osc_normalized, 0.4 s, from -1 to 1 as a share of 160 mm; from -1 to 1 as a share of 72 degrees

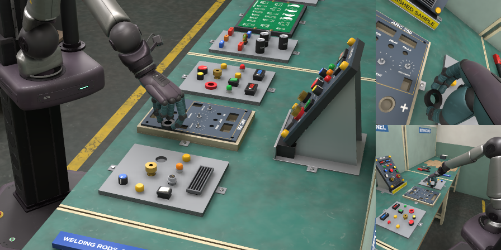R 585 126 68, 0 0 -100, 91 43 0, 30, tips 15 21 124, 24 65 126, 6 66 125, -10 41 61, -21 40 56. Base. Camera 1744 -600 870, -71 48 -51, 56 83 0

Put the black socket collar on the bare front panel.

[-0.407, 0.396, -0.003, -0.001, -0.002, 0.034, 0.70, 0.005, 0.009, -0.001, 0.000, -0.007, -0.001, 0.000, 0.000, 0.000, 0.001, 0.005, -0.009, -0.002, 0.000, -0.006, 0.000, 0.000, 0.000]
